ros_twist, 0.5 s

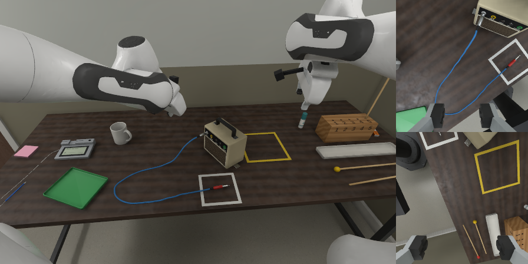R 560 -310 405, 5 5 -100, 99 -15 4, 80. L 580 153 332, 33 -15 -93, -51 -86 -4, 40. Camera -78 3 748, 79 3 -61, 4 -100 0

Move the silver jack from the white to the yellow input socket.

right_twist: {linear: {x: 0.000, y: 0.000, z: 0.000}, angular: {x: 0.00, y: 0.00, z: 0.00}}
right_gripper: {position: 0.080}
left_twist: {linear: {x: 0.116, y: -0.155, z: -0.194}, angular: {x: 0.14, y: -0.63, z: -0.57}}
left_gripper: {position: 0.040}
